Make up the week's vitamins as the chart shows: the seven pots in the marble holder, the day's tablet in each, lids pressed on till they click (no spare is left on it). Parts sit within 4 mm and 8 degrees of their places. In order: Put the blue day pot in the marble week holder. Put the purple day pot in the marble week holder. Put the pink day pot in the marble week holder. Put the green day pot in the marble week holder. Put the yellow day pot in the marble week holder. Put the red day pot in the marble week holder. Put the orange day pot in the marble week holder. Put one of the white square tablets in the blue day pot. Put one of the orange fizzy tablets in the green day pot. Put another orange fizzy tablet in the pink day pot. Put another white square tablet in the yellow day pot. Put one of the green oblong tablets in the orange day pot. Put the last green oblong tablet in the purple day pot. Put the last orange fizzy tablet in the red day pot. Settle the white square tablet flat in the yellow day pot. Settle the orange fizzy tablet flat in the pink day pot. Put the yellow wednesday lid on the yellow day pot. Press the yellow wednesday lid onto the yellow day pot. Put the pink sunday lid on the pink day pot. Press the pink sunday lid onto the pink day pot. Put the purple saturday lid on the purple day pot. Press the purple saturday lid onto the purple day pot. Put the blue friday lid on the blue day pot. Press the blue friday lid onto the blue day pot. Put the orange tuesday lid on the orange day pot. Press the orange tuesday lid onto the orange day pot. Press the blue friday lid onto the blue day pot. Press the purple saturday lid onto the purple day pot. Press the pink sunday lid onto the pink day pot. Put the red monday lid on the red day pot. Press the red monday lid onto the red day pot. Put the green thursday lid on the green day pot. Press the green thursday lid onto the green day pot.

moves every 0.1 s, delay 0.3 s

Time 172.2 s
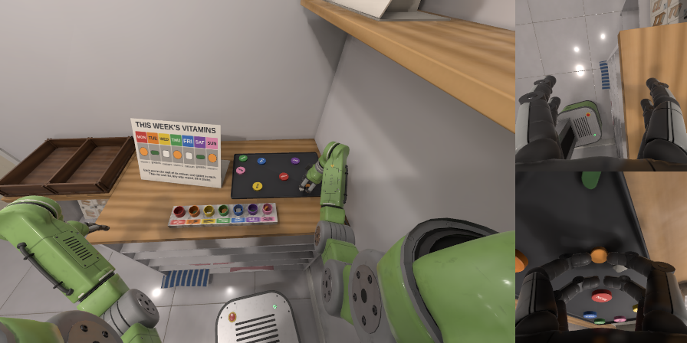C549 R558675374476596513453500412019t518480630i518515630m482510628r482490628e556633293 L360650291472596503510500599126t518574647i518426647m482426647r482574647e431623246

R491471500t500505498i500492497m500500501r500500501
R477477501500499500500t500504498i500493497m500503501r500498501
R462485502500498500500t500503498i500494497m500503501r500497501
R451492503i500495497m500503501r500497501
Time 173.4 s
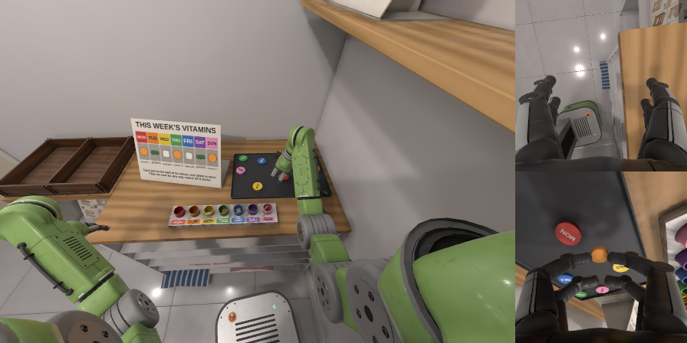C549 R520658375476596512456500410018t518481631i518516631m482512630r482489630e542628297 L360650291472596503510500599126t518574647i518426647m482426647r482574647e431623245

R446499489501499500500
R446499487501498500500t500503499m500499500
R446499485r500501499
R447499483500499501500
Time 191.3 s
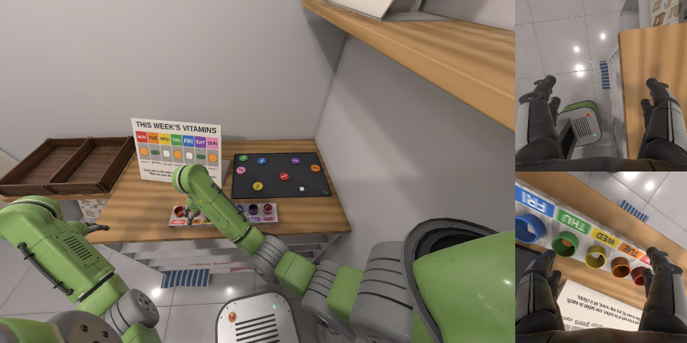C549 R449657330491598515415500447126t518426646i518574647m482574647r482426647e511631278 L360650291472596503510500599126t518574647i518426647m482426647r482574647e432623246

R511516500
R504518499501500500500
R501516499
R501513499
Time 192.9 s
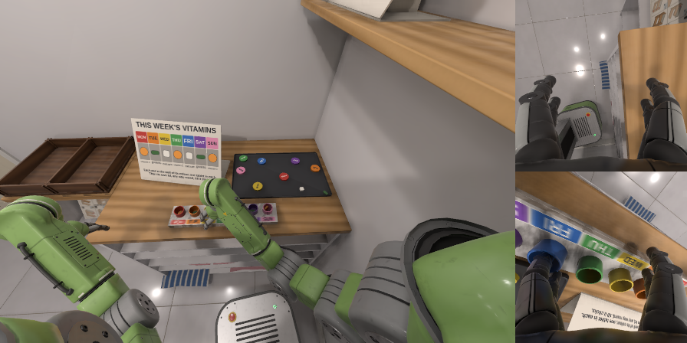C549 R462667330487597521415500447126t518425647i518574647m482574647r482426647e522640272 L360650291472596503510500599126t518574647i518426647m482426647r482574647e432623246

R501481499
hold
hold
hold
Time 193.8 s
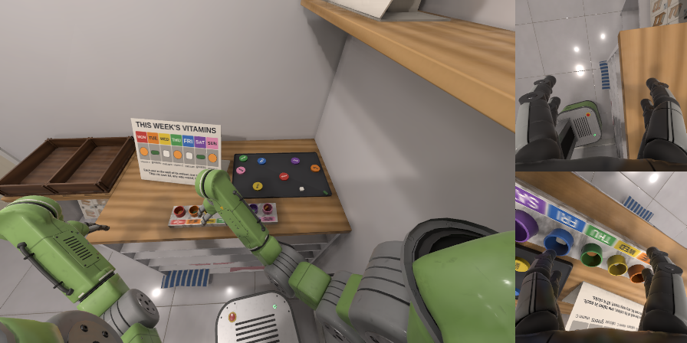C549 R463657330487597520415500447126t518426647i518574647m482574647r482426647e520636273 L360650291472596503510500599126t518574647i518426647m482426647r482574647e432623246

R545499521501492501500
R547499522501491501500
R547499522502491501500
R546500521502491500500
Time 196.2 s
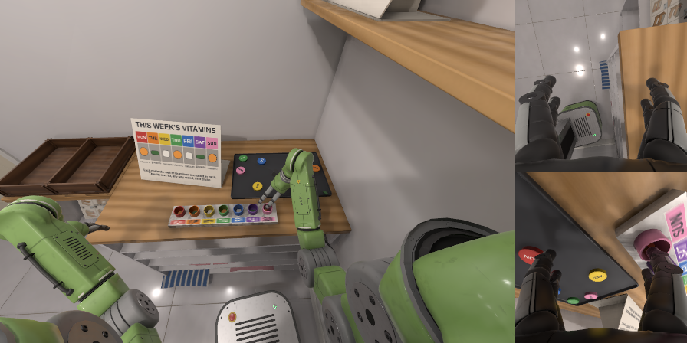C549 R518663356475595518442499419126t518426647i518575646m482574647r482426647e543639277 L360650291472596503510500599126t518574647i518426647m482426647r482574647e431623246

hold
R502498498
R501492499
R500484500
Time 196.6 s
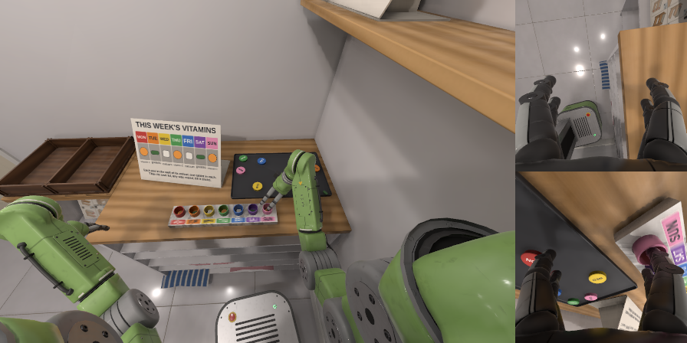C549 R520664354475595518442500419126t518426647i518574646m482574647r482426647e543639275 L360650291472596503510500599126t518574647i518426647m482426647r482574647e431623246

R499476500
R497473499
R492482493499500499500
R486494486498500498500
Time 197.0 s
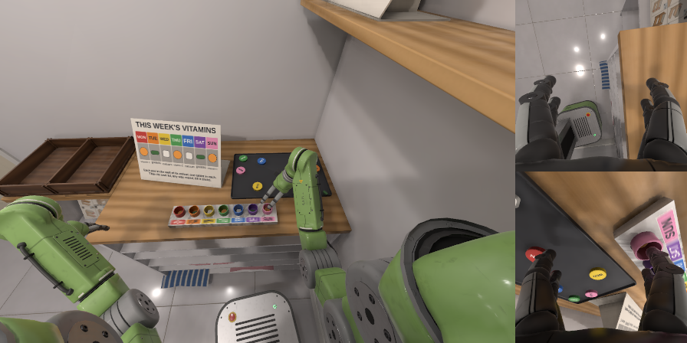C549 R520659354475595518442500419126t518426647i518574646m482574647r482426647e543638276 L360650291472596503510500599126t518574647i518426647m482426647r482574647e431623246

R480500479498500497500
R476501475498500496500
R477501476497500496500
R482501480
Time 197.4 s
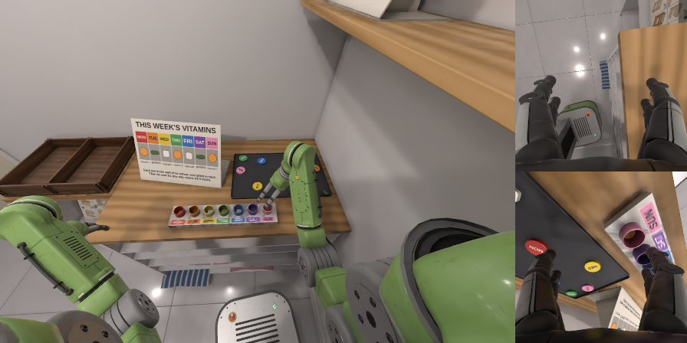C549 R516653352476596517441500419126t518426647i518574646m482574647r482426647e542634276 L360650291472596503510500599126t518574647i518426647m482426647r482574647e431623246

R490500488498499499500
R496500495
hold
hold
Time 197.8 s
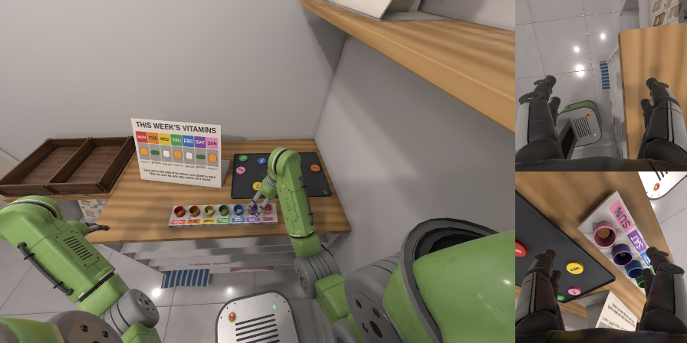C549 R507654342481597514441500419126t518426647i518574646m482574647r482426647e540633271 L360650291472596503510500599126t518574647i518426647m482426647r482574647e432623246

hold
R500500508500502500500
R498502517501504500500e496499513
R497504524501506501500e495497516
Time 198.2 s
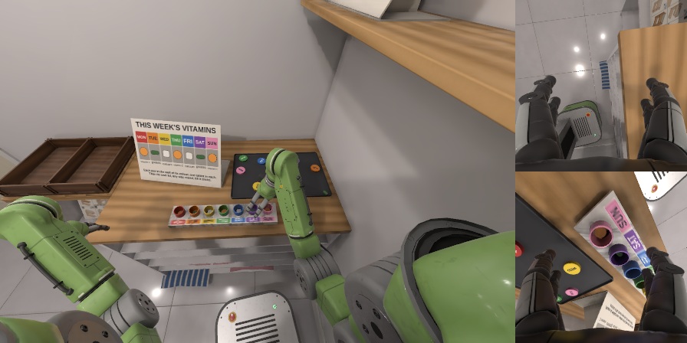C549 R506654341482597513442500419126t518426647i518574646m482574647r482426647e539633271 L360650291472596503510500599126t518574647i518426647m482426647r482574647e431623246

R497506525501506501500e496497515
R498510519501506501500e497504511 Le500499500
R499515510501506501500
R500517504
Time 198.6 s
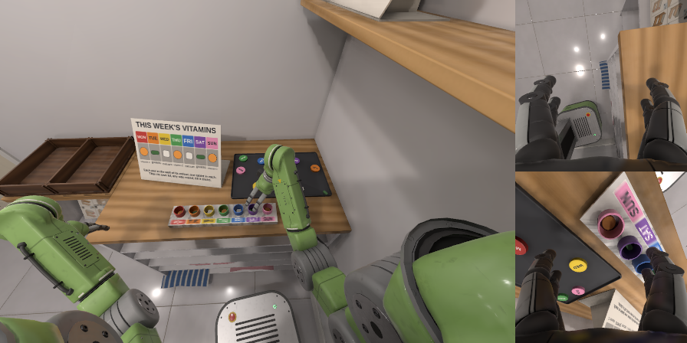C549 R505655349482597514437500422126t518426647i518574646m482574647r482426647e538632275 L360650291472596503510500599126t518574647i518426647m482426647r482574647e431623246

R501516500501502500500
R501514499501501500500
R501511499
R501509499
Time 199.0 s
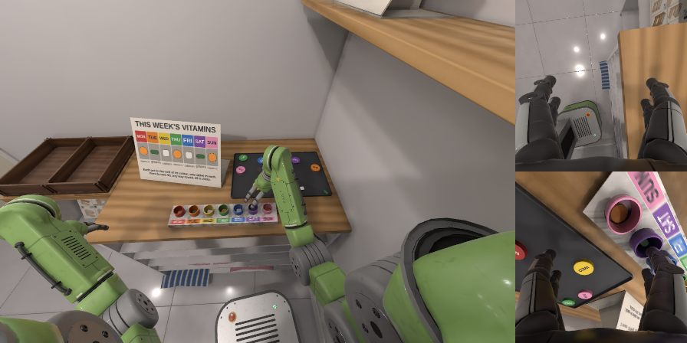C549 R504661353482597516432500426126t518426647i518574646m482574647r482426647e537634278 L360649291472596503510500599126t518574647i518426647m482426647r482574647e431621246

R501508499
hold
R501501499
R503500499
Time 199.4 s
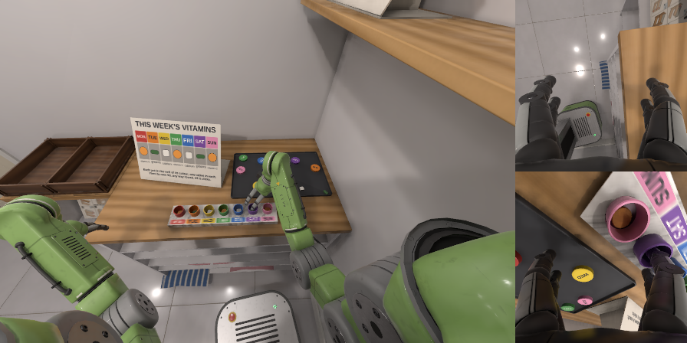C549 R504666353483597516432500427126t518426647i518574646m482574647r482426647e537636276 L360649291472596503510500599126t518574647i518426647m482426647r482574647e431621246

R504500499
hold
R502498500
R501492500
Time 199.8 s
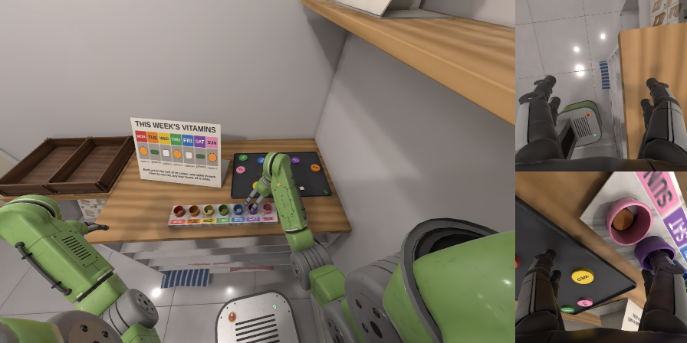C549 R505667353482597516432500427126t518426647i518574646m482574647r482426647e538637276 L360649291472596503510500599126t518574647i518426647m482426647r482574647e431621246

R501485499
R500477499
R501474499
R501481499
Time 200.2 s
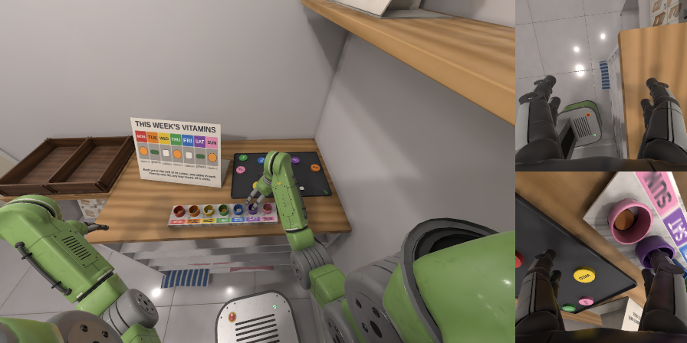C549 R505666353483597516432500427126t518426647i518574646m482574647r482426647e538636276 L360649291472596503510500599126t518574647i518426647m482426647r482574647e431621246

hold
hold
hold
hold
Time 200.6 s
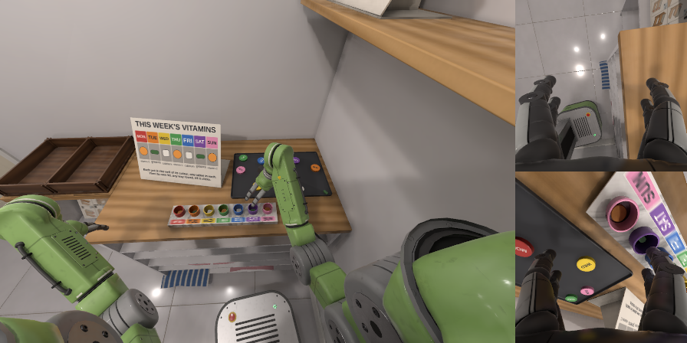C549 R505656353482597517432500427126t518426647i518574646m482574647r482426647e537633278 L360649291472596503510500599126t518574647i518426647m482426647r482574647e431621246

hold
R500500499
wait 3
R511496499500502500500
R521494499500504500500
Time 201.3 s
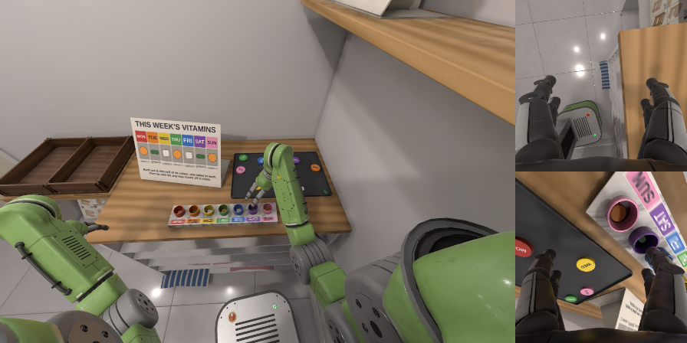C549 R505657353482597516432500427126t518426647i518574646m482574647r482426647e537632278 L360649291472596503510500599126t518574647i518426647m482426647r482574647e431621246

R530495498500505500500
R535499499500505500500
R531506499500506500500
R523511499500506500500
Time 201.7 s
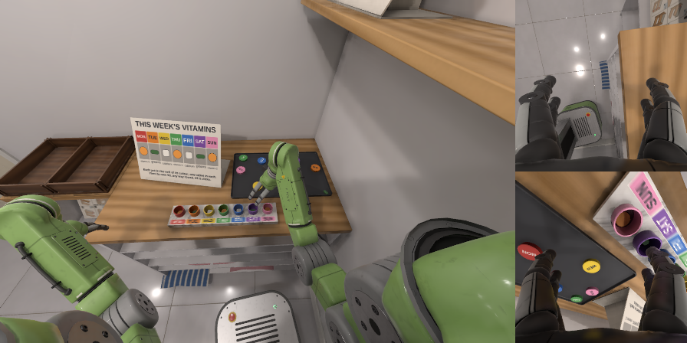C549 R511655353483597517429500430126t518426647i518574646m482574647r482426647e539632278 L360649291472596503510500599126t518574647i518426647m482426647r482574647e432621246

R513517499500504500500
R505519500500503500500
R501517499
R500514499
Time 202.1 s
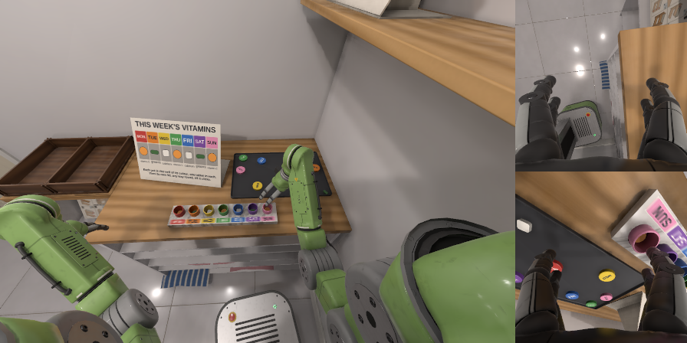C549 R522658353484597518424500435126t518426647i518574646m482574647r482426647e542634275 L360649291472596503510500599126t518574647i518426647m482426647r482574647e431621246

R501510499
R500507499
R501504499
hold
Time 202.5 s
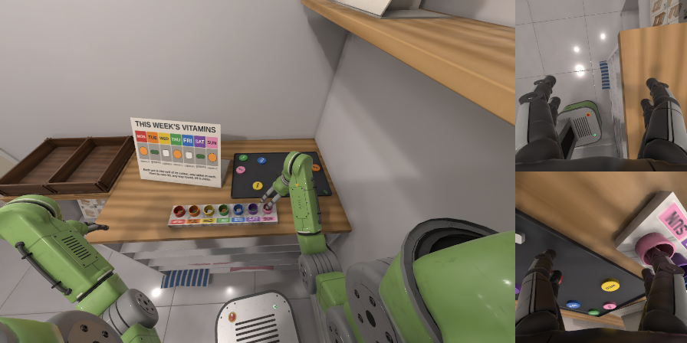C549 R522666353484597518423499437126t518426647i518574646m482574647r482426647e543637273 L360649291472596503510500599126t518574647i518426647m482426647r482574647e431621246

R501500498
R501500497
hold
R501498498
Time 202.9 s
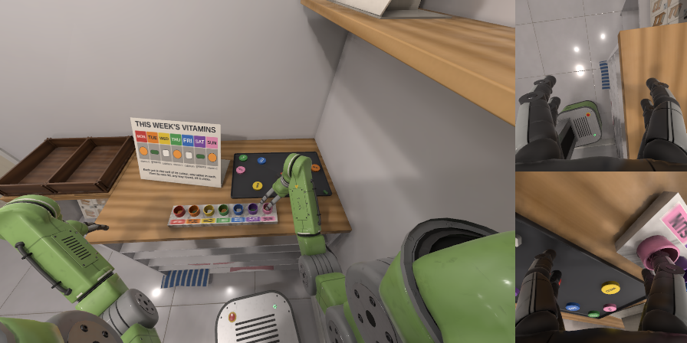C549 R522667353484597518423499437126t518426647i518574646m482574647r482426647e543638272 L360649291472596503510500599126t518574647i518426647m482426647r482574647e431621246

R501492499
R501485499
R501478499
R500474499
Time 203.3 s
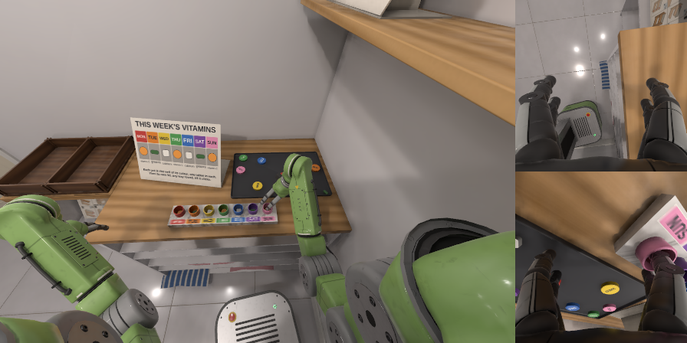C549 R523667353484597518422499437126t518426647i518574646m482574647r482426647e543638272 L360649291472596503510500599126t518574647i518426647m482426647r482574647e431621246

R500482499
R500493499
hold
R501499500
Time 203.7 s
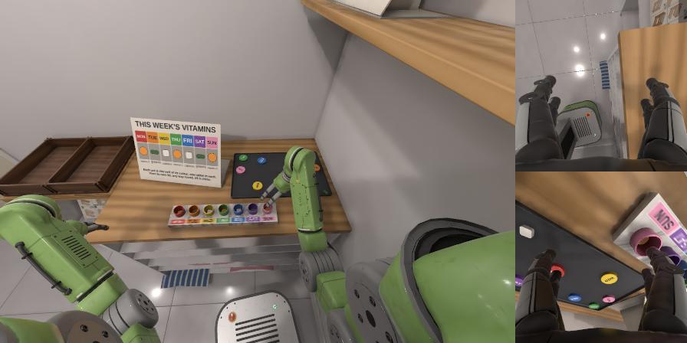C549 R523657353484597519422500437126t518426647i518574646m482574647r482426647e543635274 L360649291472596503510500599126t518574647i518426647m482426647r482574647e431621246

R500498500t500503499i500496500m500497500r500503500
R496493503501499500500t500509499i500491500m500492500r500509500
R491488507t500511500i500488500m500489500r500512500
R483489514502498501500t500511500i500488500m500489500r500511500
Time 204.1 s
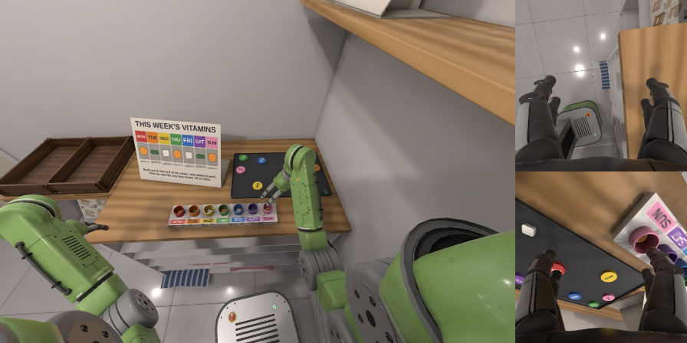C549 R523657353484597519423500437126t518426647i518574646m482574647r482426647e542634274 L360649291472596503510500599126t518574647i518426647m482426647r482574647e431621246

R476494521503496503500t500508500i500488500m500489500r500511500
R471500526503495503500t500506500i500488500m500489500r500511500
R469503528503495503500t500505500i500488500m500489500r500511500
R470510525504495504500t500506500i500488500m500489500r500511500
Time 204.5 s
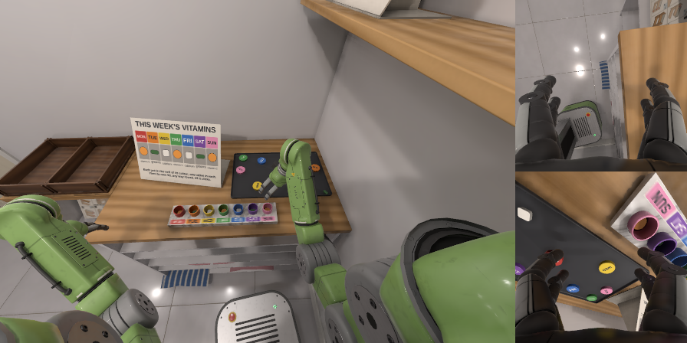C549 R517653357483596520424500435105t518439647i518560647m482561647r482439647e541632279 L360649291472596503510500599126t518574647i518426647m482426647r482574647e431621246

R474516521504496504500t500507500i500488500m500489500r500511500
R480517516504497503500t500508500i500490500m500489500r500511500
R486514512503497503500t500509500i500495500m500496500r500504500
R492509507t500509500i500497500m500495500r500505500
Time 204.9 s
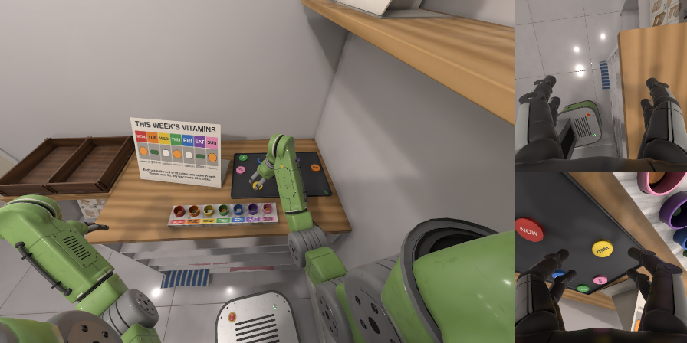C549 R504656368477595522429500429083t518447647i518545647m482548647r482453647e537632287 L360649291472596503510500599126t518574647i518426647m482426647r482574647e432621245

Rt500509500m500496500
Rt500499500i500496500r500505500
Rt500503500i500491499m500490499r500510499
Rt500501500i500499500m500499500r500501500
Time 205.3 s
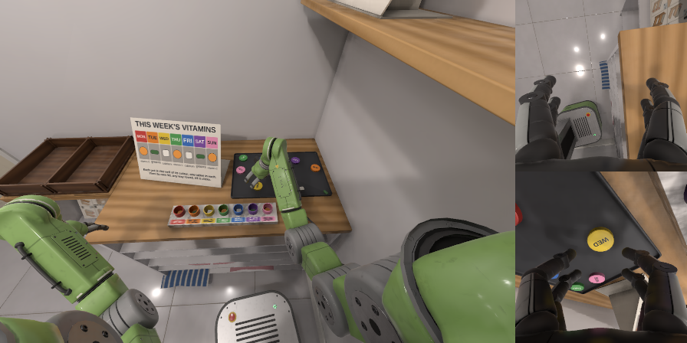C549 R499661373474594524432499427065t518457647i518538647m482540647r482460647e535633290 L360649291472596503510500599126t518574647i518426647m482426647r482574647e432621245

Rt500506499i500496499m500495499r500504499
R500501499t500503500i500504500m500504500r500496500
R500508500m500503500
R499515501501500500500
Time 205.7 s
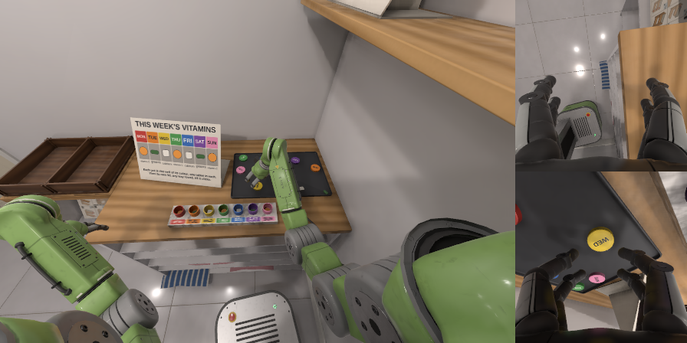C549 R499661373474593524432500427057t518461647i518533646m482534647r482466647e535633290 L360649291472596503510500599126t518574647i518426647m482426647r482574647e432621245

R499519501
R499519501
R499513501
R500506500
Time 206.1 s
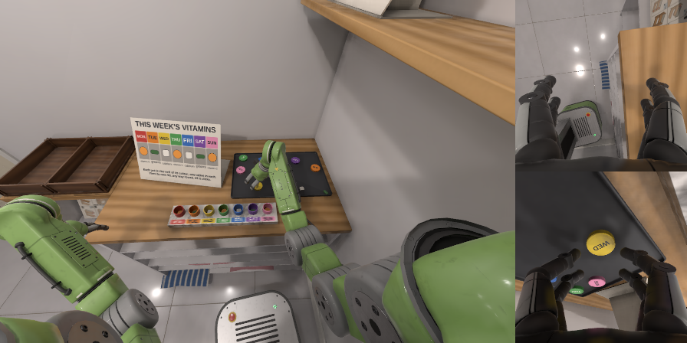C549 R498665374474593524432500427057t518463647i518536646m482536647r482464646e535635289 L360649291472596503510500599126t518574647i518426647m482426647r482574647e432621245

hold
R501502499i500501501
hold
hold
Rt500506500i500495501m500494500r500505500
